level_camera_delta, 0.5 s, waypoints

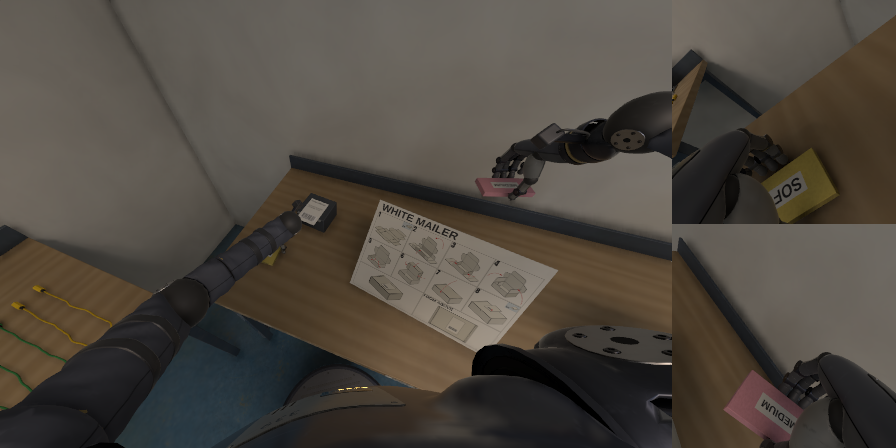R 385 342 386, 1 100 0, -3 0 100, 49, tips 15 13 125, 21 79 125, 4 77 126, -13 76 122, -27 75 109. L -231 696 440, -1 100 -1, 96 0 -28, 69, tips 15 -5 125, 21 -89 126, 4 -89 125, -12 -89 122, -28 -90 109. Base. Head -12 52. Camera 1510, 0 78 62, 100 0 0

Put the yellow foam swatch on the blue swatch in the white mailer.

R500500500500500500498t499501500i500500500m500499500r500500499l500500500 L500500500500500500470t500492500i500510500m500509500r500514500l500513500 B500500500
